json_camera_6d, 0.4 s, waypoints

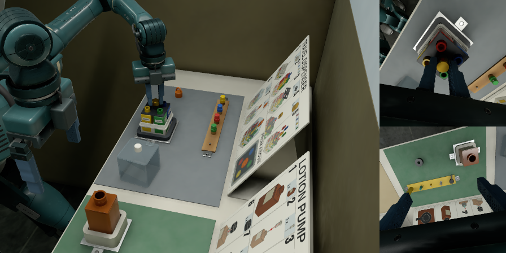R -213 51 619, -1 78 62, 23 -60 76, 110. L -98 -76 1115, -1 79 62, 97 -13 18, 20. Base. Camera 743, 1 -79 -62
{"right": {"position": [-0.213, 0.051, 0.619], "rotation": [-0.973, -0.149, 0.178, 0.232, -0.601, 0.764], "gripper": 0.110}, "left": {"position": [-0.098, -0.076, 1.115], "rotation": [-0.223, -0.605, 0.765, 0.975, -0.134, 0.178], "gripper": 0.020}, "base": [0.000, 0.000, 0.000]}

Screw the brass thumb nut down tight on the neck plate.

{"right": {"position": [-0.213, 0.051, 0.619], "rotation": [-0.973, -0.149, 0.178, 0.232, -0.602, 0.764], "gripper": 0.110}, "left": {"position": [-0.098, -0.076, 1.115], "rotation": [-0.023, -0.619, 0.785, 1.000, -0.010, 0.022], "gripper": 0.015}, "base": [0.000, 0.000, 0.000]}
